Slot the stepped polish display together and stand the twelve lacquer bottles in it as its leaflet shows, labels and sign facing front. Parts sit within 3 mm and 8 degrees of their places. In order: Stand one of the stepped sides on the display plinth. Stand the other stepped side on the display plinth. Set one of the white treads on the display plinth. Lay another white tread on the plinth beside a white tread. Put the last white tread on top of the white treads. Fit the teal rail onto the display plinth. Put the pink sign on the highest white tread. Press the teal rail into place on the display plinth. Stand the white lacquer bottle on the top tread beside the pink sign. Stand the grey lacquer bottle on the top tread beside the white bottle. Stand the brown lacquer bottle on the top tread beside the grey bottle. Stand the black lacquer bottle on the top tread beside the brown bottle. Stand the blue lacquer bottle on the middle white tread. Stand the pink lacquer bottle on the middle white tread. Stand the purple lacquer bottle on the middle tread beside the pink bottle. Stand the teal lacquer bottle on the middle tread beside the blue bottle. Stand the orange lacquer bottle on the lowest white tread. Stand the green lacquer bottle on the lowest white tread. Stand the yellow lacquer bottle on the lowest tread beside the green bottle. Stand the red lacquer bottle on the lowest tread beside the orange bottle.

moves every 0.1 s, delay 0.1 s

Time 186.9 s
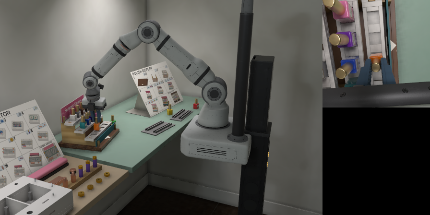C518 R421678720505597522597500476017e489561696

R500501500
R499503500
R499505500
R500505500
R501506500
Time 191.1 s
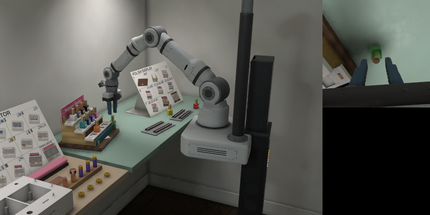C518 R435687777499600500557500582034e495572734

R499518500
R500517500
R500513500
R500506500
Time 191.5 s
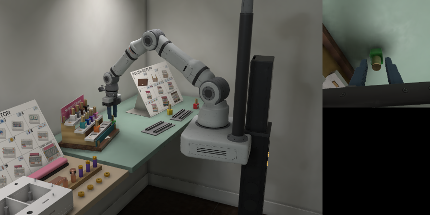C518 R434694777500600500556500583034e493576735

hold
hold
R500500500500500500479
hold
hold
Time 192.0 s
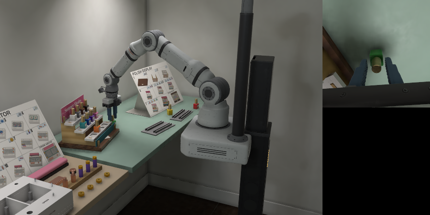C518 R434695777499600500556500583030e493577736

hold
hold
hold
R501499500500500500494
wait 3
R500493499
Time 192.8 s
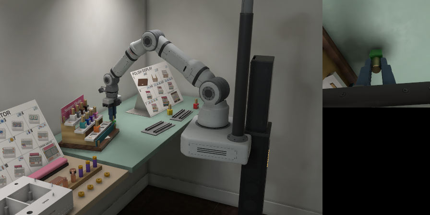C518 R434695777500600500556500583017e493577736

R500485496
R502472485500498500500
R504464473500494499500
R504458462500487500500
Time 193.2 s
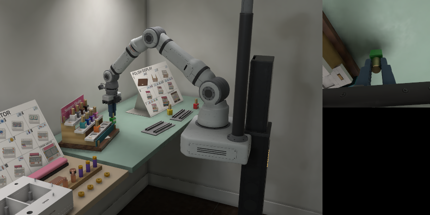C518 R435688774499600500554500584017e495573733

R502459456500482500500
R495467452500480500500
R486478452500481499500
R480495457500487499500
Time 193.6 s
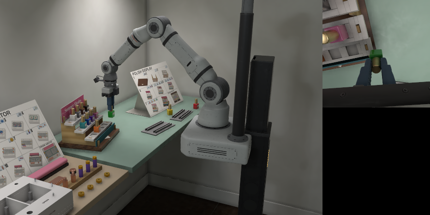C518 R434673756499600501533499595017e500559722

R479507466500493500500
R486514479
R493514491
R499510498
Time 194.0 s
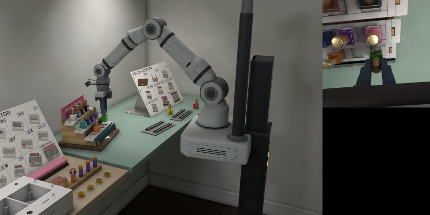C518 R427676744500600501524499597017e496559714

hold
R500500500
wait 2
R500501501
R501503501
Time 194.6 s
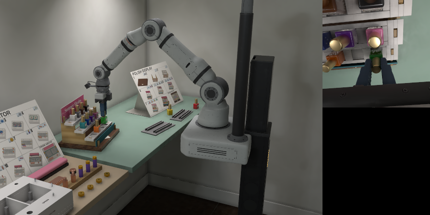C518 R427677744500600501524499597017e494561715

R501504501
R501505500
R500507500
R500508500
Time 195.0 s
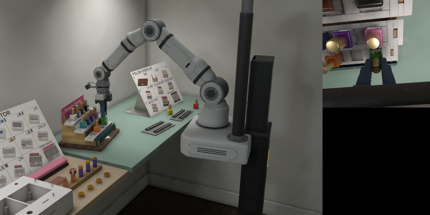C518 R427679744500600501524499597017e494562715

R500506500
hold
hold
hold
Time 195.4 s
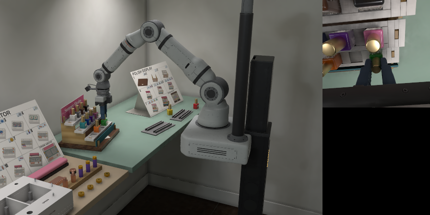C518 R427681744500600501524499597017e493563716

hold
R500500500500500500517
hold
hold
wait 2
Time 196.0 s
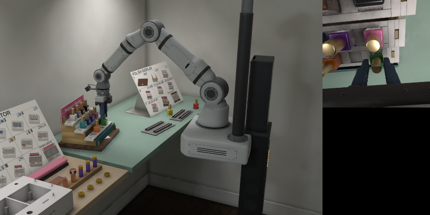C518 R427681744500600501524499597032e493563716

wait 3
R500492500
R501483501
R507475506500499500500
R516474514500497500500
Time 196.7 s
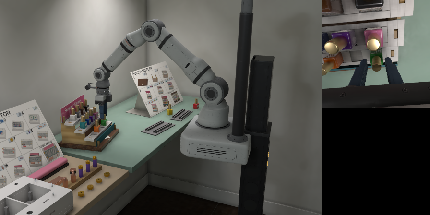C518 R427678744500600501524499597034e494561715

R529480528500495500500
R540489539500493500500
R547497546500492499500
R549501547500491499500
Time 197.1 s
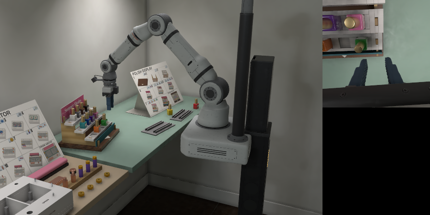C518 R437671754499600501518499598034e502555719

R549504546500490500500
R549505546500489500500
R549505547500489500500
R549505547500488499500
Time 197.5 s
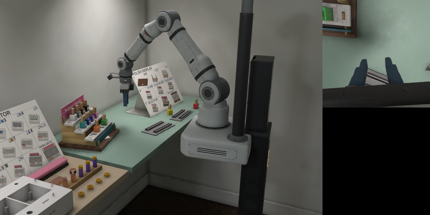C518 R457672773499600501504499600034e512552728

R549504547500488500500
R549504547500488500500
R549504547501488500500
R549505547501488499500
